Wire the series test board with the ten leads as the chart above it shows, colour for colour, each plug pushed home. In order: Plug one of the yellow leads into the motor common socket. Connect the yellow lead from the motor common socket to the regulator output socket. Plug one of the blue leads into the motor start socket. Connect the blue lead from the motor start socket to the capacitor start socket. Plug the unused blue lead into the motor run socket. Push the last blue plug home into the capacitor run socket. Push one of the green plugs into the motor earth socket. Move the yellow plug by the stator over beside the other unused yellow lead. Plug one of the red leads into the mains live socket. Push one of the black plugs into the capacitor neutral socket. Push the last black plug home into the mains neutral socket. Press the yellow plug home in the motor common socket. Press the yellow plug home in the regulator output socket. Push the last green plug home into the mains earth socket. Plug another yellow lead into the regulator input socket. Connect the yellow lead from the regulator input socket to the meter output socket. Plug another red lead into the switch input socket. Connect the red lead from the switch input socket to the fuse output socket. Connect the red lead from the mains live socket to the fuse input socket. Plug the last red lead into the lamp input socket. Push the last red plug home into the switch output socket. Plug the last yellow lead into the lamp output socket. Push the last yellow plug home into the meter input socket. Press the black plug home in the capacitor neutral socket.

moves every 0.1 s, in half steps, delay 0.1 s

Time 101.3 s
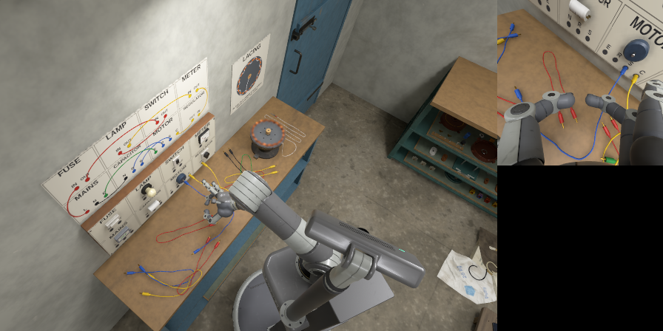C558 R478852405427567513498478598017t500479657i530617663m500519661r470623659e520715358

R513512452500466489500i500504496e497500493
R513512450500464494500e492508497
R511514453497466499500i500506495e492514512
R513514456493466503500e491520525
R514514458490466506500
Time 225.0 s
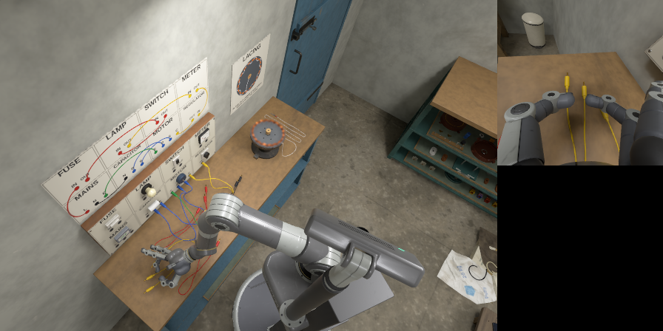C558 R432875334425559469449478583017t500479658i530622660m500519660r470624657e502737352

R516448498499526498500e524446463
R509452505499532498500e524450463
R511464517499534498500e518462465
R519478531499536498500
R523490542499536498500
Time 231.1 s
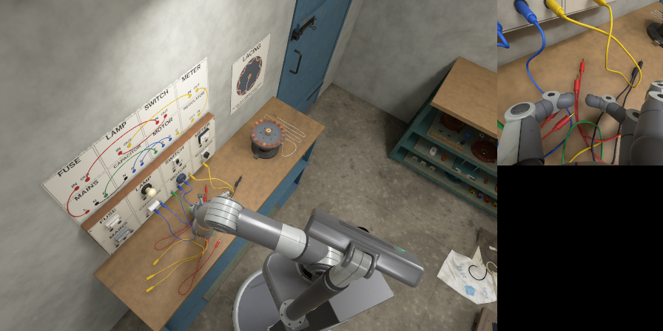C558 R476879426495567574597486519017t500479658i530622659m500519660r470624657e501739350

R494498528500510500500
R493498537498512501500
R492504535498512501500
R494512528500510500500
R495524515500506500500
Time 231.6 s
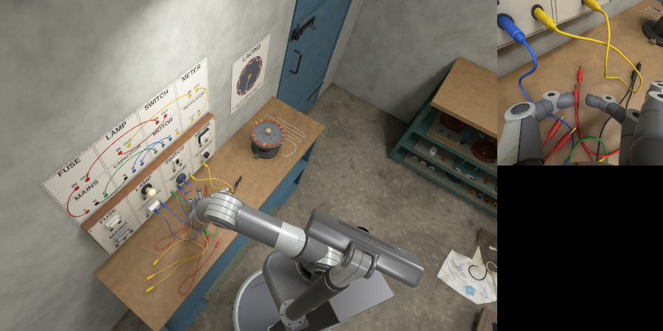C558 R474879434502568573599486510017t500479658i530622659m500519660r470624657e501742355

R498530505
R501530497
R502526493
R502520493
R500514496
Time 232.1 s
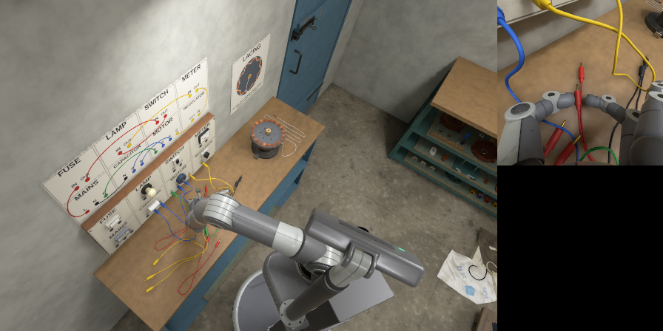C558 R474887435504568573599486507017t500479658i530622659m500519660r470624657e499749357

R499510498
R500508500
hold
hold
hold
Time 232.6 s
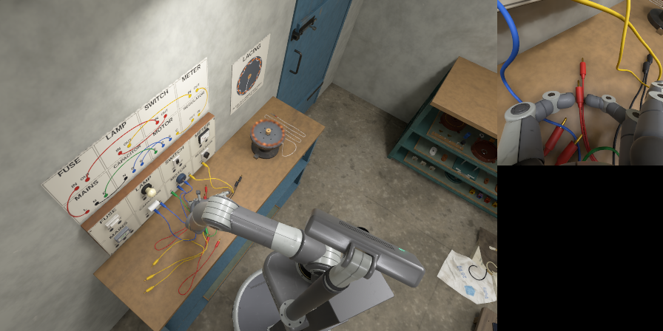C558 R474889435504568573599486507017t500479658i530622659m500519660r470625657e498751356

Rt500504500i500503497m500496500
Rt500505500m500495500
hold
Rt500504500i500503497m500495500
Rt500503500m500495500
Rt500499500m500499500
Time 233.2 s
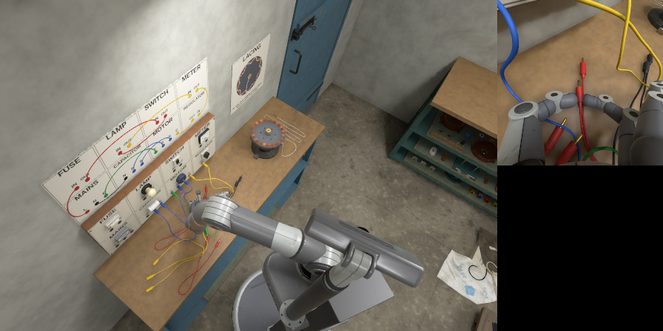C558 R474889434504568573599486507007t500484658i530621660m500514660r470625657e498751356

Rt500505497i500502498m500490495r500497503
Rt500512493i500498501m500481488r500493506
R500500500t500516490i500495504m500475483
R502494499i500494505r500493506
R504488499i500495503r500492506
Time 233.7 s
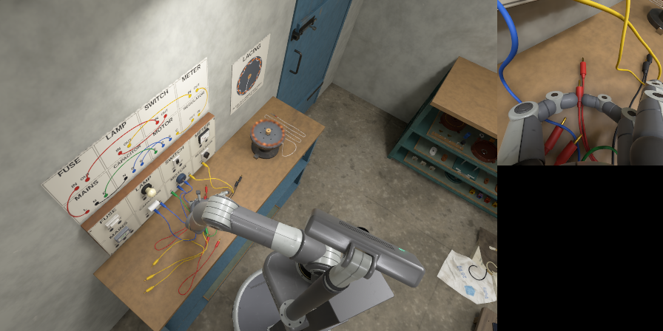C558 R474889434504568573599486507005t500484658i530615665m500512660r470622659e498751356

R503484497t500517489i500496502r500492506
R503482497t500514491i500496503m500480487r500492506
Rt500511494i500492505m500485492r500492505
R502496499t500509495m500488494r500492505
Ri500499501r500492505
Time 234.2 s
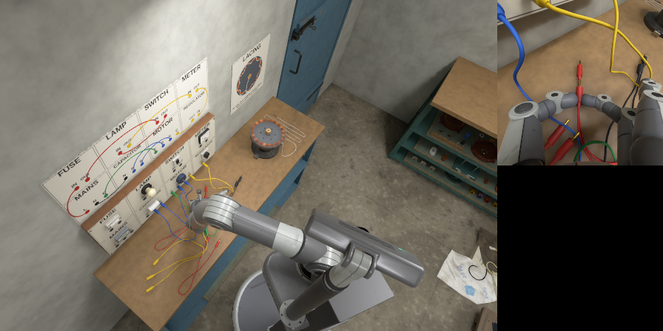C558 R475886434504568573599486507005t500484659i530608670m500512660r470610668e499748356

R500500500m500487493r500492505
Rr500492504
hold
hold
Rr500496502
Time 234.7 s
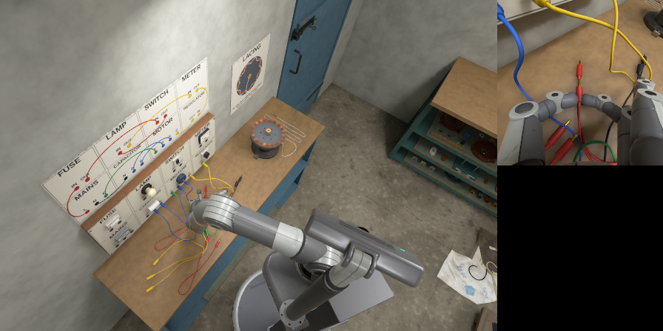C558 R475886434504568573599486507005t500484659i530605672m500512661r470598675e499748355

hold
hold
Rt500510494m500485491
Rt500512493i500503498m500482489
Rt500513492m500480488
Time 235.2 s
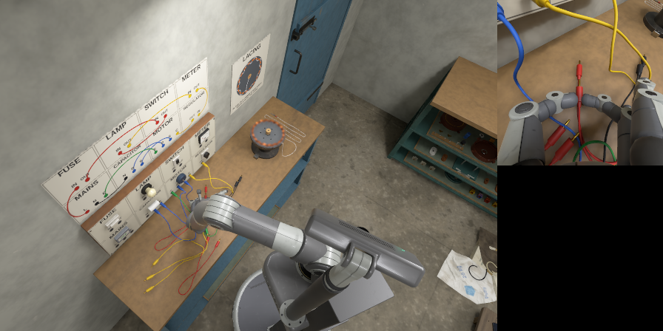C558 R475886434504568573599486507005t500484659i530605672m500512661r470597676e499748356

Rt500515491m500478486
Rt500516490m500476484
Rt500517489m500474483
hold
hold
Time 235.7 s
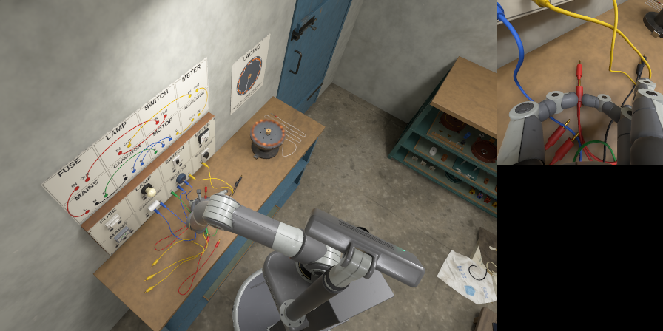C558 R475886434504568573599486507005t500484659i530606672m500512661r470597676e499748356

Rt500518488m500474482
hold
hold
hold
hold
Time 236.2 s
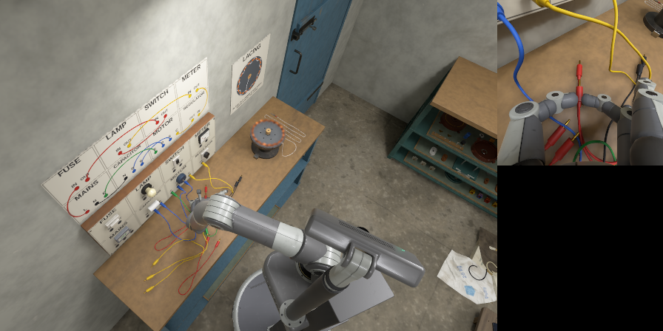C558 R475886434504568573599486507005t500484659i530606672m500512661r470597676e499748356

R501494497
R506486493
R509474486t500517490i500502499m500475484
R514464480t500513492i500501500m500480488r500497501
R517456476502498499500t500510494i500499500m500486492
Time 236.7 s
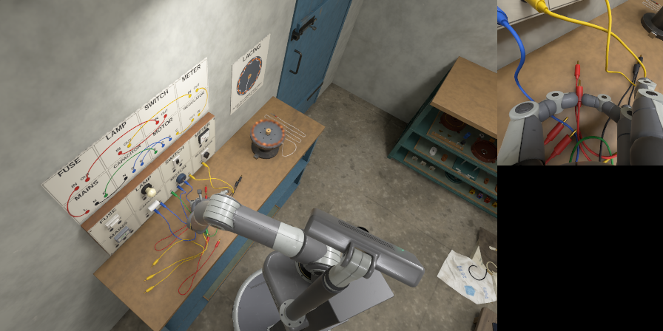C558 R476883432504568573599486507005t500484659i530606671m500512661r470595677e500744354

R518454476i500499500
R527456475i500501499r500500499
R535458475502500499500t500511493i500505497m500484490r500501499
R549462477504500500500t500510494m500485491
R558468477506500500500m500486492
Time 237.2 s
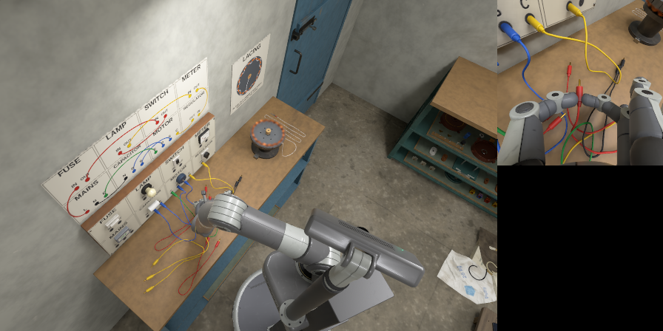C558 R483871425503567574599486509005t500484659i530602674m500512661r470592677e504732348

R564474483506500500500t500511493m500484490r500501500
R566480493506500500500m500485491
R569486505t500509494m500486492
R568494514504502499500
R569498522
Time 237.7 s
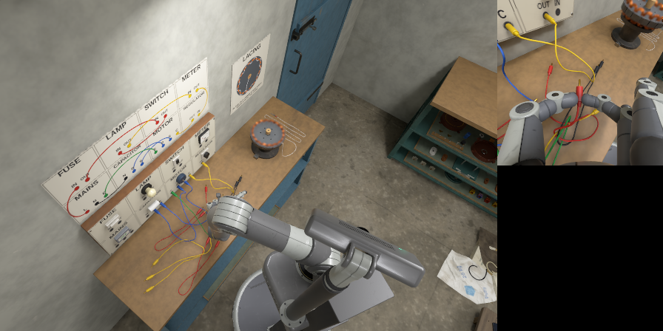C558 R500864422502563577599487509005t500484659i530606672m500512661r470594676e508725344

R569500527504502499500
R566498530504502500500
R560498532
R550496534502502499500
R542496537
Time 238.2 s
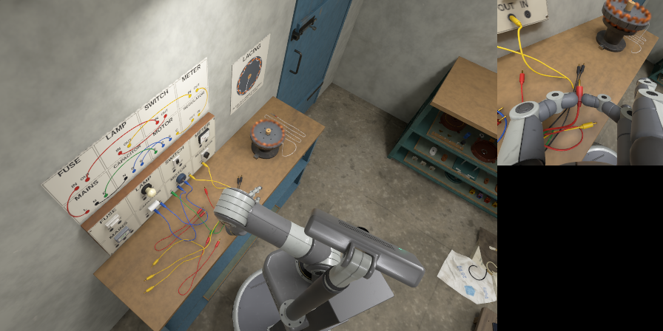C558 R518863430503561579599486507005t500484659i530606672m500512661r470594676e509725351

R539494539
R539494539
R539494539503502501500
R537494539
R535494540
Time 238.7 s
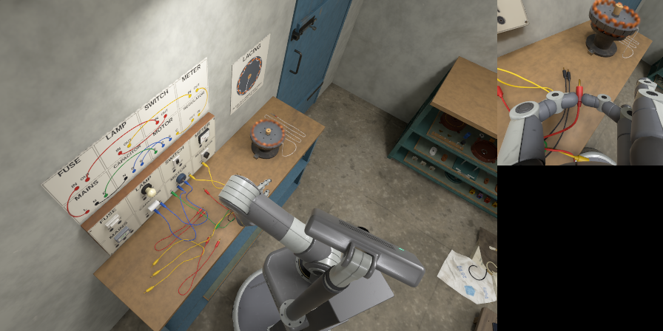C558 R529862441504560580599486505005t500484659i530606672m500512661r470594676e512725361

R538492541
R539492539
R539494539502502499500
R537494539
R537494539
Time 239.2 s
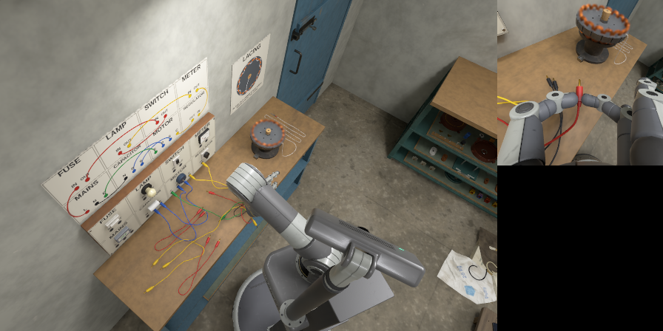C558 R539860452505559581599486504005t500484659i530606672m500512661r470594676e518725372

R535494536501500502500
R529494531
R520494522502500499500
R512496515
R507500506
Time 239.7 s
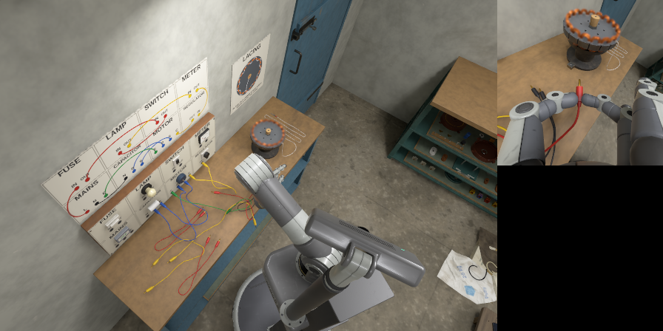C558 R548858461505558581599486504005t500484659i530606672m500512661r470594676e523725380

hold
R500500500
hold
hold
R502496506
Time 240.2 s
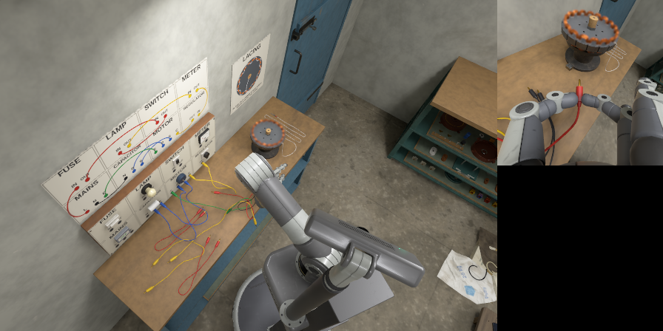C558 R548858462506558581599486503005t500484659i530606672m500512661r470594676e524725381

R505494513500496500500
R507488523500492500500
R511484534498490501500
R512480541498486501500t500510494i500502499m500485491r500501500
R513478544501486502500
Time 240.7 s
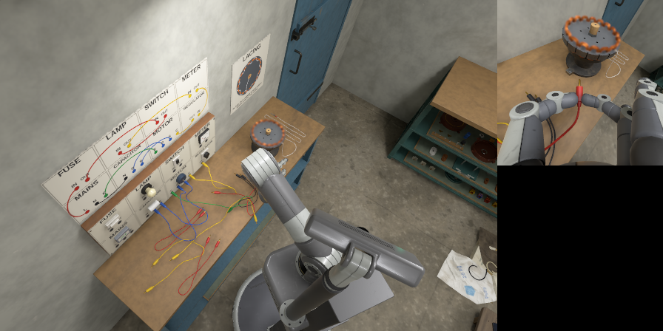C558 R550856468500558581599486510005t500484659i530606672m500512661r470594676e528723384

R514478546501486502500t500512493m500482489e539486523
R514478546500484500500t500510494m500485491r500499500
R513478544500484500500t500512493m500482489
R513478544500486500500t500510494i500499500m500485491r500499500
R513478544498486501500t500512492m500482489
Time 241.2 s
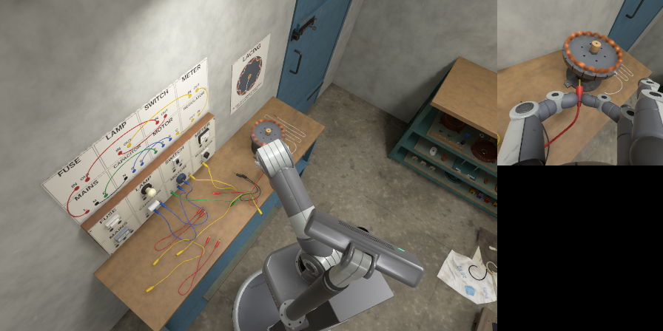C558 R553850481489558581596486523005t500484660i530608671m500512661r470594677e540719391

R511478545498486501500t500513491i500498501m500480487
R512480542500486500500t500515490i500495503m500478485r500501500
R512480536501488502500t500516489i500494503m500476483
R508486527501490502500t500518488i500496502m500474481
R506492515500494500500i500497501
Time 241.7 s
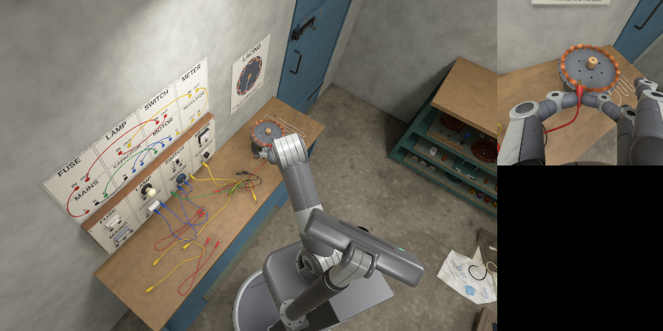C558 R556844492479558579593486535005t500484660i530601674m500512661r470595676e551716396

R502496506t500515490i500496502m500478485r500498500
R499498503t500511493i500494503m500483490r500496501
Rt500509494m500486492r500497501
Ri500497501r500501500
Ri500499500
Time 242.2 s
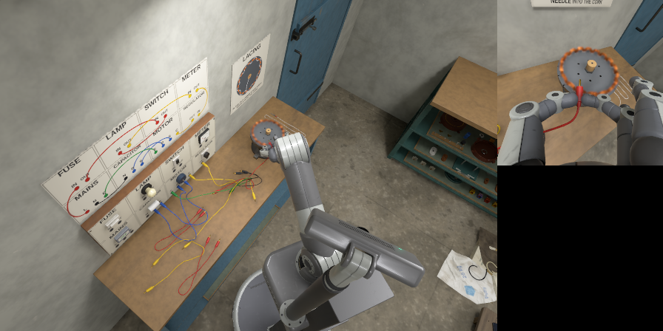C558 R556843494478558578592486536005t500484660i530595677m500512661r470591677e554716397

hold
hold
R503498503
R507494506
R513490512500504500500e497498499
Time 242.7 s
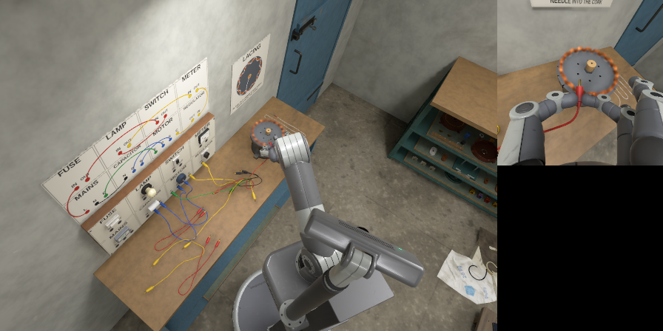C558 R557843494478558578592486537005t500484660i530594677m500512661r470593677e554716397

R517486515503506501500e497498497
R518484519503506501500t500510493m500485491r500501499e504498499
R521484522502506499500t500510494m500486492
R523482521502506499500
R521482520502506499500
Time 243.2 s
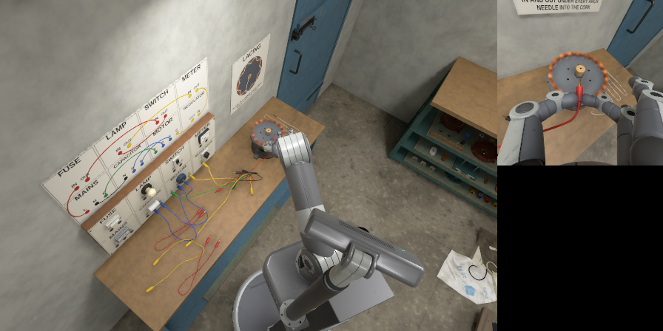C558 R561839499482557580594486532005t500484660i530594677m500512661r470594676e554715397

R521482520501508502500
R521482522501508502500
R521484520502506499500t500510493m500485491
R517486517502504499500t500512492m500483489
R511490513502504499500t500510494i500499500m500486492r500499501
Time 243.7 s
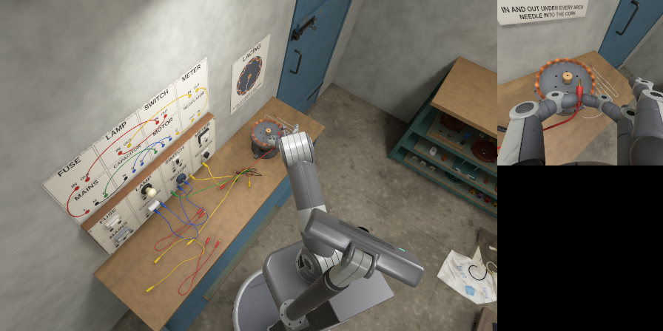C558 R567835505486556582596486525005t500484660i530594677m500512661r470594676e557714397

R509494507r500500501
R503496503
R503498501i500501500
hold
hold
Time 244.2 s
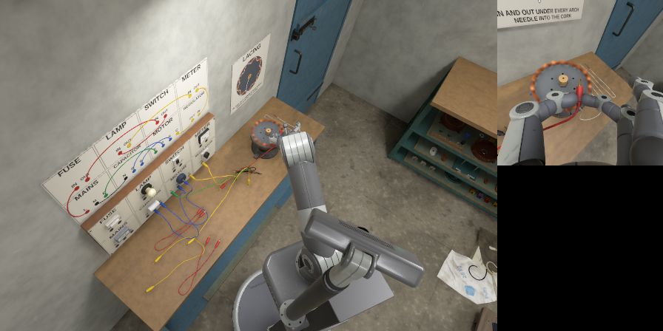C558 R569833506488555582596486524005t500484660i530594677m500512661r470594677e557714397

hold
hold
hold
hold
hold
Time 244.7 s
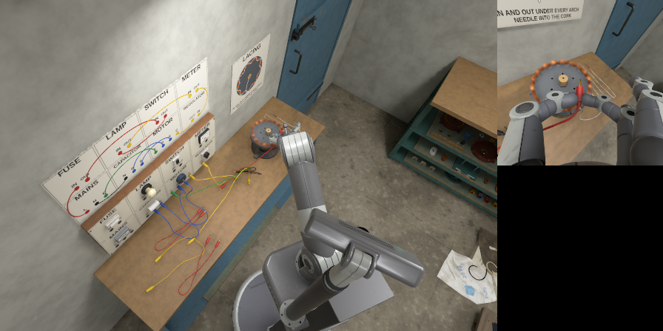C558 R569834506488555582596486524005t500484660i530595677m500512661r470594677e557714397

R501498502
R503496503
R506496504500502500500
R507496506
R505494507500502500500
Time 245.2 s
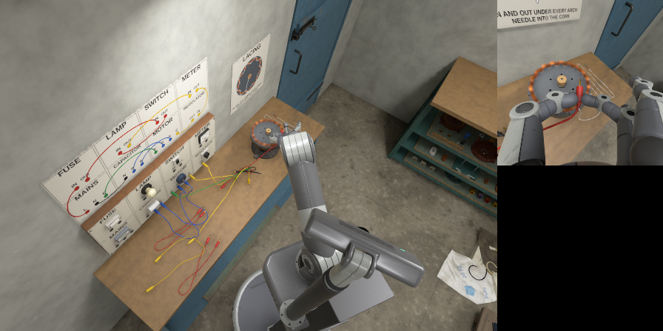C558 R569833507488555583596486523005t500484660i530595677m500512661r470594677e558713397

R507494508
R507494508501502502500t500510493
R507494506
R507494506500502500500e493502498
R509494507e491502499
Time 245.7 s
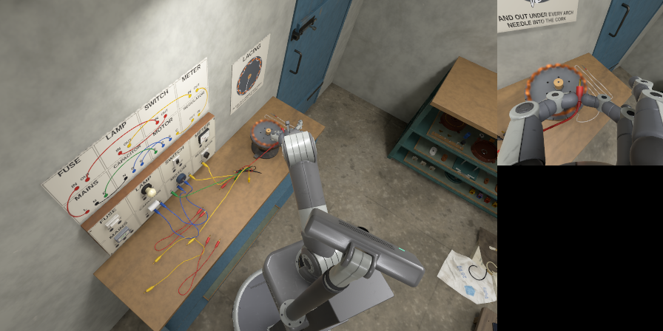C558 R571831509489555583597487521005t500484660i530594677m500512661r470594677e559713397

R507494506502502499500r500500499e498502501
R509494507502504499500m500487493
R507494508
R506494509500502500500t500511493m500485492
R507494508m500486492
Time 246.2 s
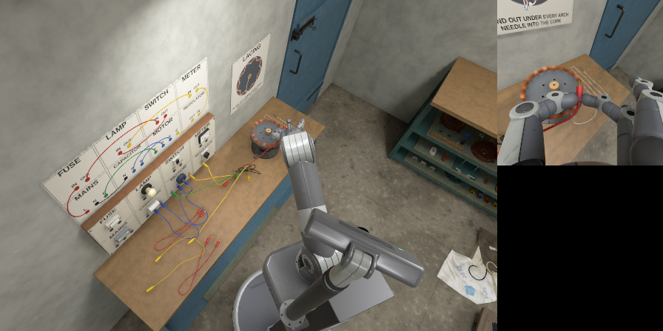C558 R573830511492554583597486519005t500484660i530594677m500512661r470594676e558714397

R509494505500502500500
R509494505r500500501
R507494506502502499500
R507494508t500512492m500483490
R507494508500502500500t500510494i500499500m500487493r500499500
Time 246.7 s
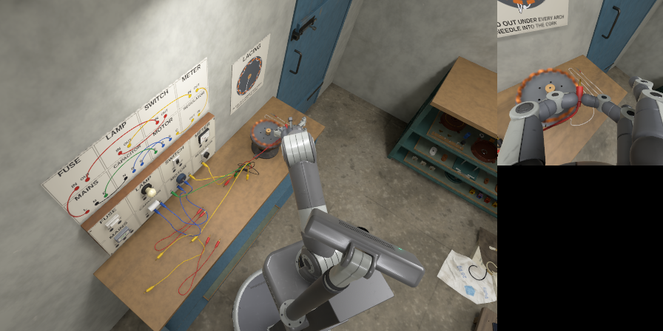C558 R575828513493554584598486517005t500484660i530594677m500512661r470595677e558713397

R507494508t500512492m500484491
R507494508500502500500t500513491m500482489
R509494507t500515490i500501500m500480487
R509494507502502499500t500516489m500477486r500501500
R509494507t500518488m500475484
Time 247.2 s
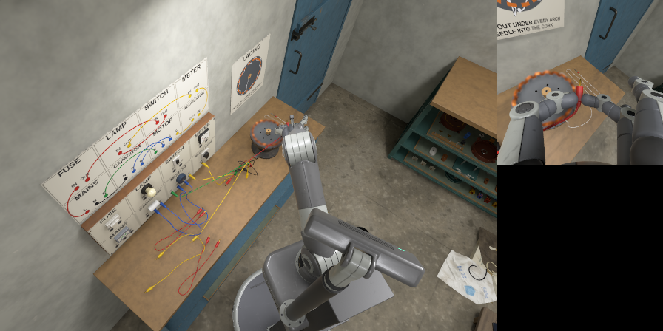C558 R577827515495554584598486515005t500484660i530594677m500512661r470594677e559713398

R507494506500502500500t500518487m500475483
R507494506501504502500t500517488m500477486r500499500
R507494508t500519486m500475483
R507496508500502500500
R507494508r500501500
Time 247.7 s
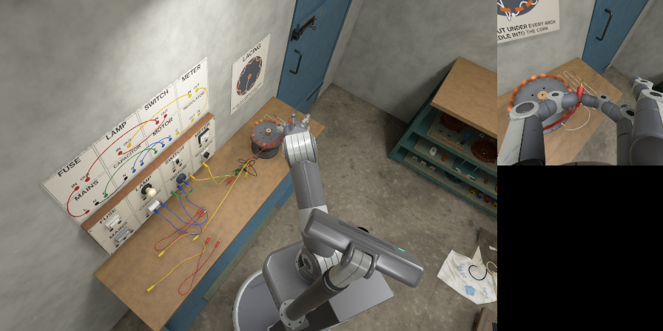C558 R579825517497553585598487512004t500484660i530595677m500511661r470594677e560713398

R507494506502502499500m500476484
R507494506
R507496506500502500500t500516488i500499500m500479487r500498500
R507496506m500480488r500499500
R503496503t500514490m500482490r500499500
